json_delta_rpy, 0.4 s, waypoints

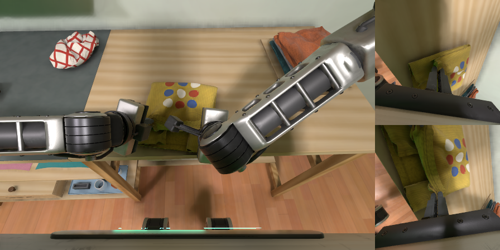R 355 -47 843, 62 5 -78, 78 -11 61, 4. L 371 106 843, 58 -23 -78, 72 -31 62, 5. Base. Head 0 58. Camera 109 0 1255, 53 0 -85, 0 -100 0

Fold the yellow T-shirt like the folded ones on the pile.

{"right": {"position": {"x": 0.0, "y": 2.2, "z": -4.4}, "rotation": {"roll": 0.1, "pitch": 0.6, "yaw": -0.1}}, "left": {"position": {"x": 0.1, "y": 2.2, "z": -4.1}, "rotation": {"roll": -0.3, "pitch": 0.6, "yaw": 0.6}, "grip": 0.04}, "base": {"forward": -0.1, "left": 0.0, "turn_left": 0.0}}
